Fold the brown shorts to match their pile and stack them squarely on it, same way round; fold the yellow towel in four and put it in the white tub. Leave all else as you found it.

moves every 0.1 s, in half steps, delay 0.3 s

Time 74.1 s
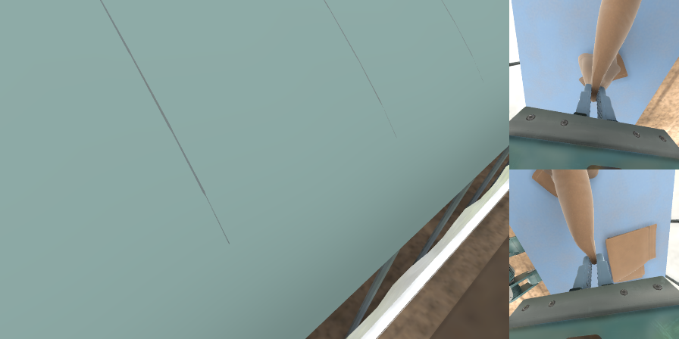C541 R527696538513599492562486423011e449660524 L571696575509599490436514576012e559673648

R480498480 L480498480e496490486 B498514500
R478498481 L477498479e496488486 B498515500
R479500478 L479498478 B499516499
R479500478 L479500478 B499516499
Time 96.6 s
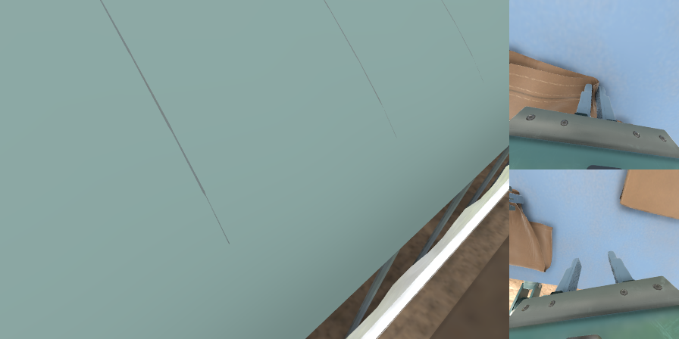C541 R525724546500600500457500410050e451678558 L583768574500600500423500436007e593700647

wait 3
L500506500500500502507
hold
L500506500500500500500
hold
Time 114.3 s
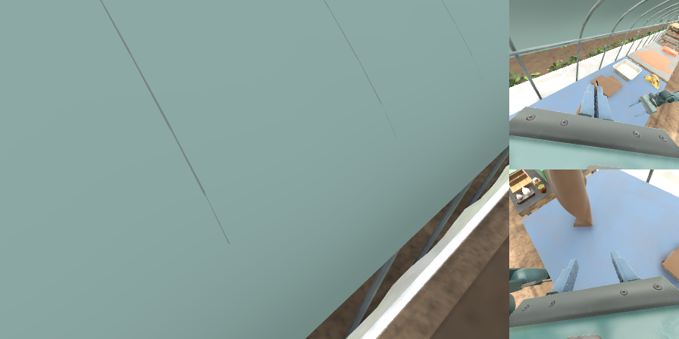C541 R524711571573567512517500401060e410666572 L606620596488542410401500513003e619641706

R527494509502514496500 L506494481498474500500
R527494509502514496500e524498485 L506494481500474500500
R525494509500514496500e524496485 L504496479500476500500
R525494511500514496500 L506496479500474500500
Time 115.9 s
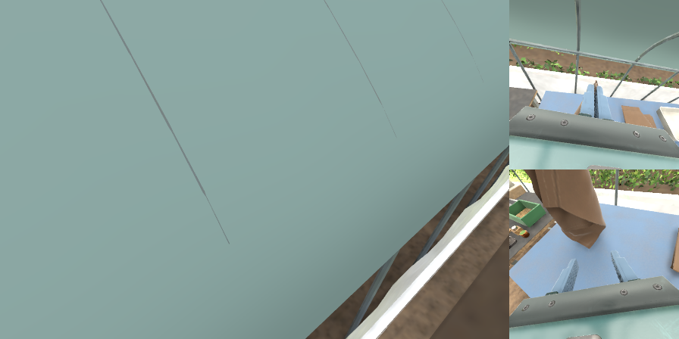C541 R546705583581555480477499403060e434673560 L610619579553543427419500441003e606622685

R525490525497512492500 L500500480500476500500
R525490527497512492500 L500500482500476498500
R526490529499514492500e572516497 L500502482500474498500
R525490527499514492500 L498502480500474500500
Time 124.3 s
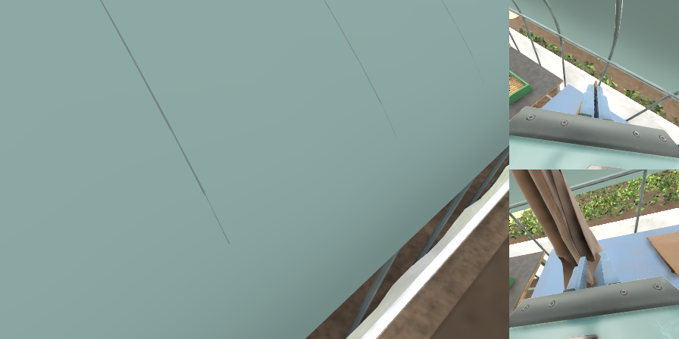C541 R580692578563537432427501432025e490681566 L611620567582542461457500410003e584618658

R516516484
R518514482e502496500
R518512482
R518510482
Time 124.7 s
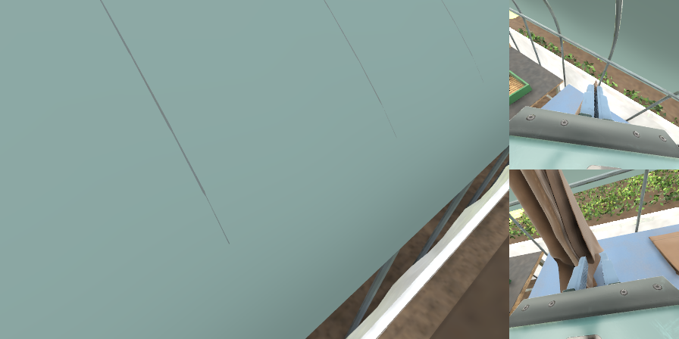C541 R584697575563537432427501432025e490683566 L611620567582542461457500410003e584618658

R514510482
R512508484
R511504489
R507502493
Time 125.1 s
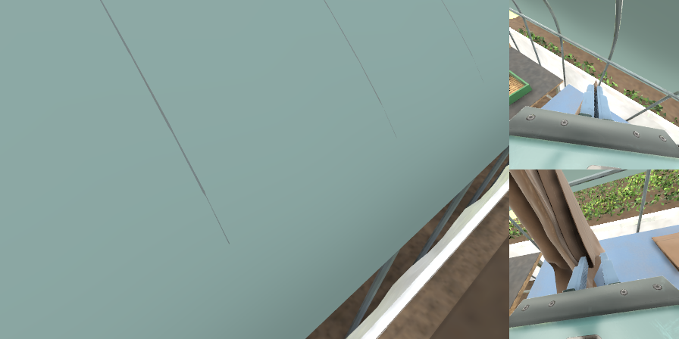C541 R587699571563538432427501432025e490683566 L611620567582542461457500410003e584618658

R504500498
hold
R500500500
hold
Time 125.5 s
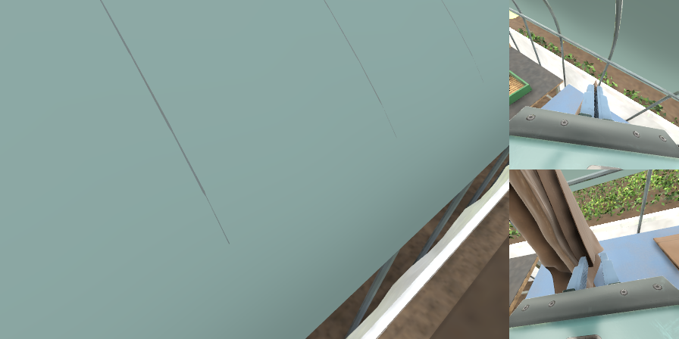C541 R589700569563538432427501432025e491683567 L611620567582542461457500410003e584618658

hold
hold
hold
hold
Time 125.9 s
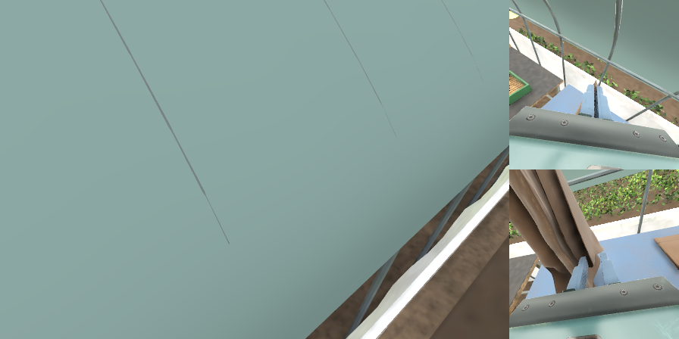C541 R590700569563537432427501432025e491683567 L611620567582542461457500410003e584618658

R500500500498500500475
hold
R500500500500500500500
hold
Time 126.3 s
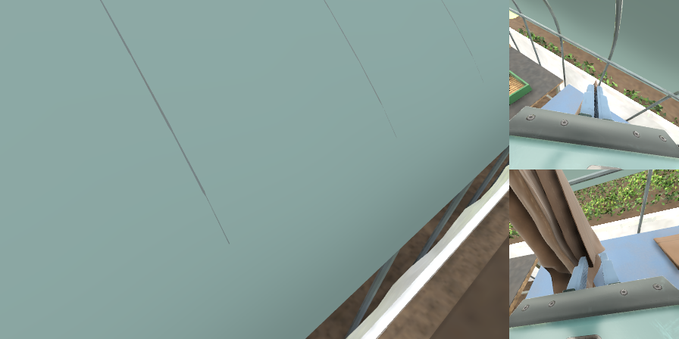C541 R589700568563537432427501432025e491683567 L611620567582542461457500410003e584618658

hold
hold
hold
hold
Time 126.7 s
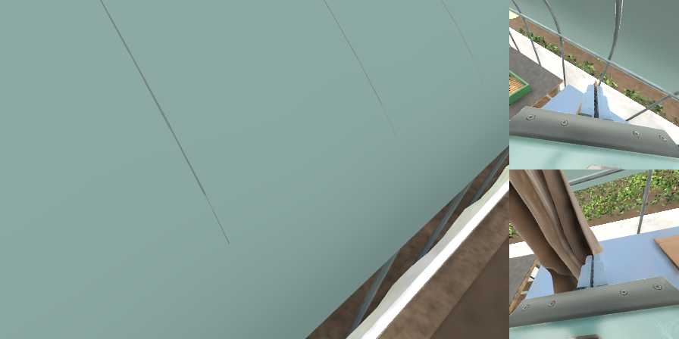C541 R590700568563537432427500432002e491683567 L611620567582542461457500410003e584618658

hold
hold
hold
hold
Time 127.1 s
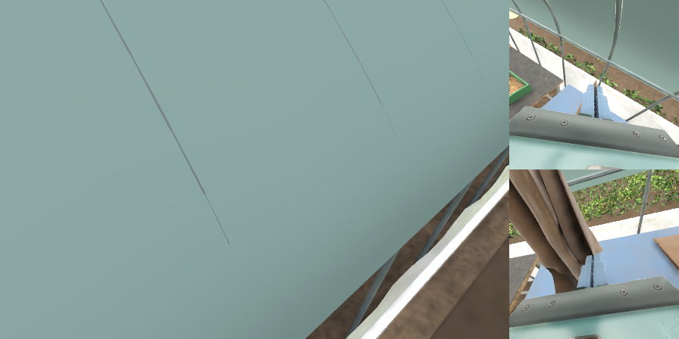C541 R590700568563537432427500432002e491683567 L611620567582542461457500410003e584618658

hold
hold
hold
hold
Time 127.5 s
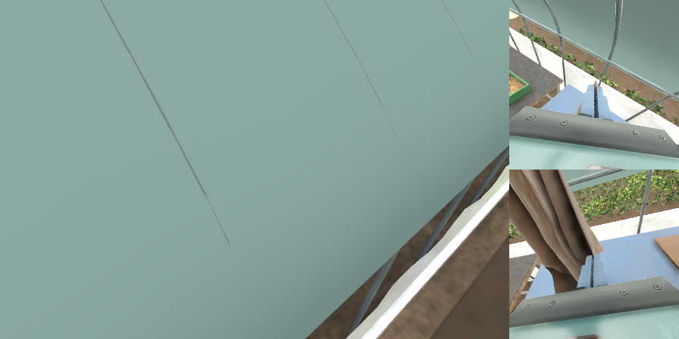C541 R590700568563537432427500432002e491683567 L611620567582542461457500410003e584618658

hold
hold
hold
hold
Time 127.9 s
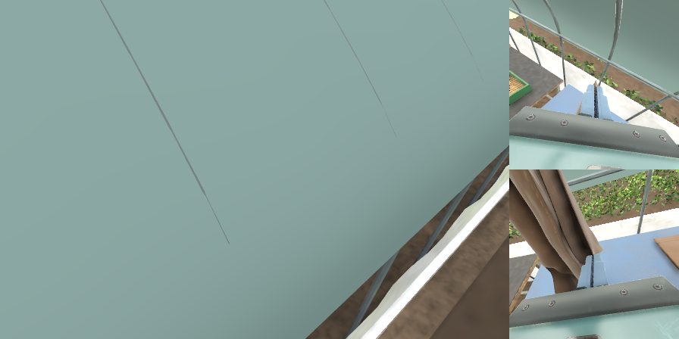C541 R590700568563537432427500432002e491683567 L611620567582542461457500410003e584618658

hold
R490498497497498504500 L498500502500502500500
R475496495493498511500 L497500504500506502500
R462492488490496517500 L497502510502510502500
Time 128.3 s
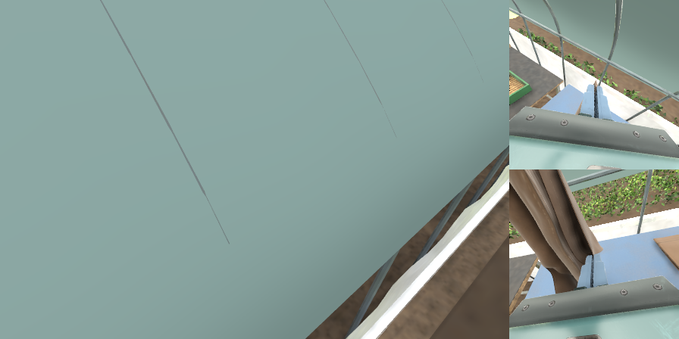C541 R590700568563537432427500432002e491683567 L611620567582542461457500410003e584618658

R454486485488494522500 L498504516502514502500
R448478482489492523500e463462478 L498506520502514504500
R448472482487492526500 L497506525502514504500
R450472482487492524500 L497508525502514504500e531496541
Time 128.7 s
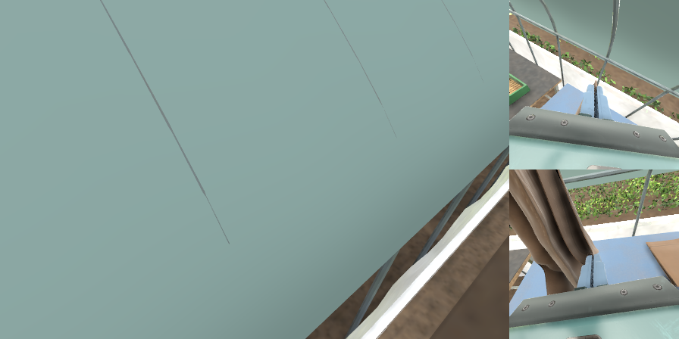C541 R582699566561540431430488430002e485680563 L610621569578544456451500413003e588618662

R452472484487492524500 L499508524502514504500
R458472483489490523500 L499508522502514504500
R464472484488488522500 L499506522502516502500
R466468484488488522500 L501508522502516502500
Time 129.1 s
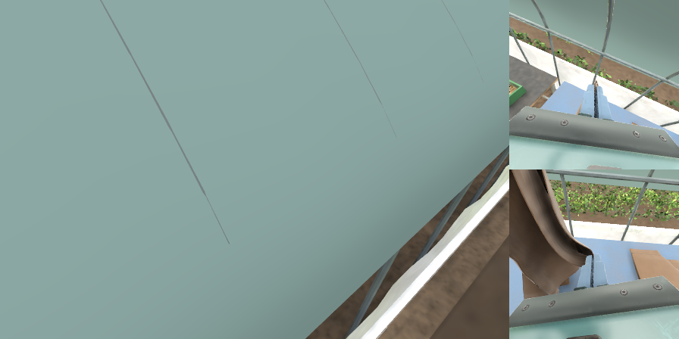C541 R571693562558544431438469428002e477672559 L610623574572547449442500419003e595618670

R464464484486488522500 L501508524500516502500
R464460484486486522500 L501508526502516502500
R466456484488486522500e459456497 L501510528502516502500
R466454486488486522500 L502510530502516502500
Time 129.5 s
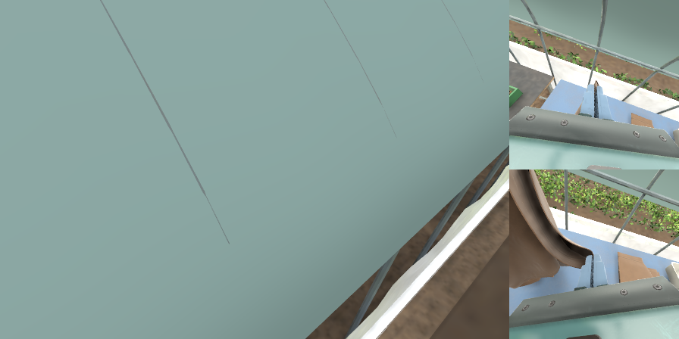C541 R564686559557547432451453426002e468665557 L610625579564549441433500426003e601620678

R468454488489488523500 L502510530502516502500
R471452489489488523500 L502510530502516502500
R473452491488486522500 L502510530502516504500
R477454495488486522500 L502510530504516503500
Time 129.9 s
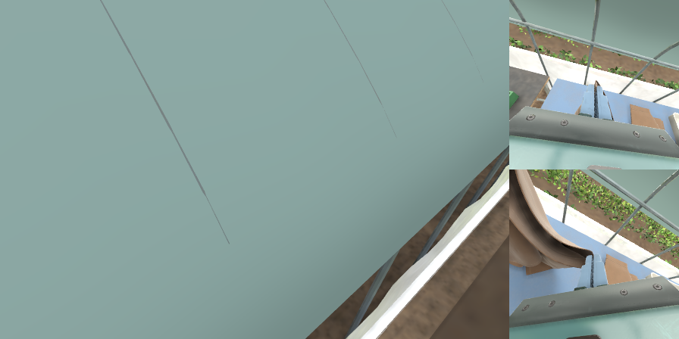C541 R556677556556550434468440427002e460656557 L610627586556551435424500435003e607623686

R482454498488486522500 L501510528504516502500
R486454498488486522500 L504512530504514502500
R486452500490484521500 L504514530504512503500e512510537
R486452502490484521500 L502512530506512503500
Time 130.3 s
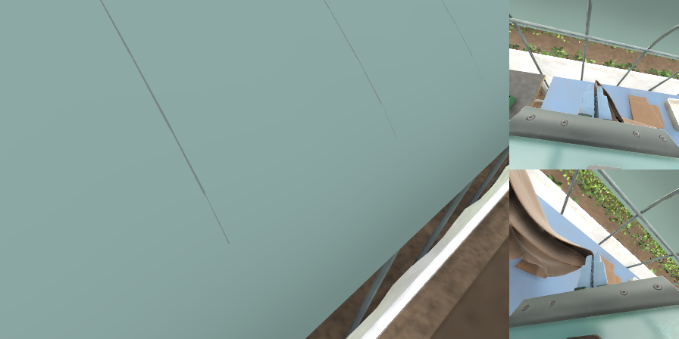C541 R551667555554554435486430430002e455650557 L610630592547554430417500444003e611627695

R486450502490484521500 L500512532506512503500
R488450501490484521500 L502512532506514503500
R488450501490484521500 L502512530506514503500
R490450503490484521500e497464512 L502512530506512503500
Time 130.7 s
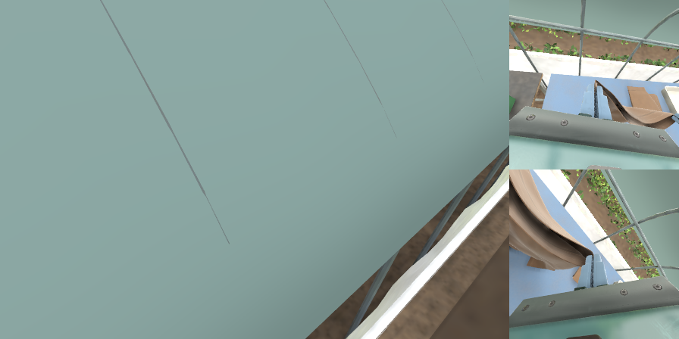C541 R548656555553558438506424435002e453644559 L610633599539558428412500452003e614630702

R490448503490484521500 L502514532506512503500
R492450503490486519500 L502512530506512503500
R494458503492488517500 L501510526504510502500
R496468502493490513500 L502508518504506502500
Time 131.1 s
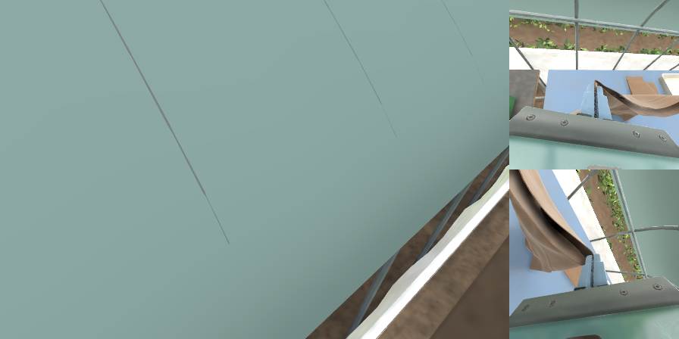C541 R546645555551562440526423442002e453637561 L611636605531562428408500461003e616634709

R496478500495492509500 L501506512502504502500
R498490500 L501502506
R500496500 L500500502500502500500
hold
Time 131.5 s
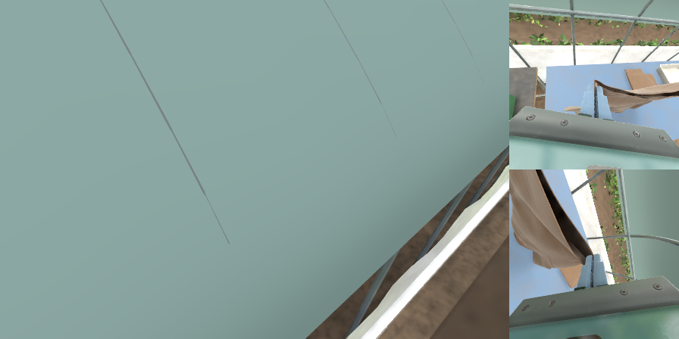C541 R545638555549564441538423448002e454633563 L611638609526564428406500466003e617636713

hold
hold
hold
hold
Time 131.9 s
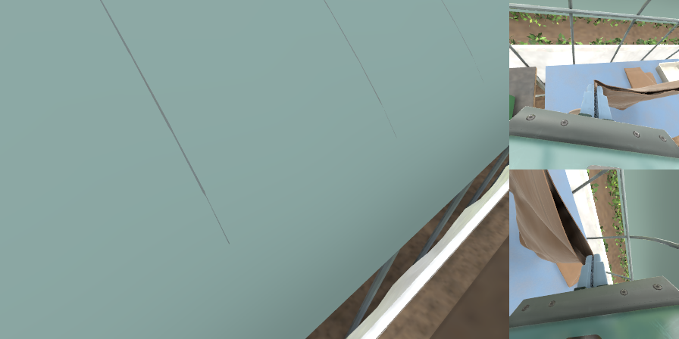C541 R545638555549564441538423449002e454633563 L611638610525564428406500467003e617636713

hold
hold
hold
hold
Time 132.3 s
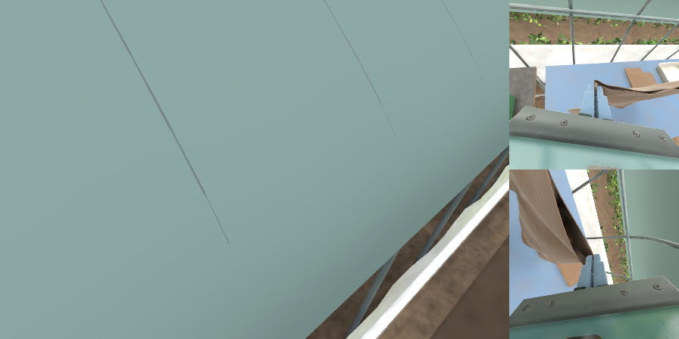C541 R545638555549564441538423448002e454633563 L611638610525564428406500467003e617636713

hold
hold
hold
hold
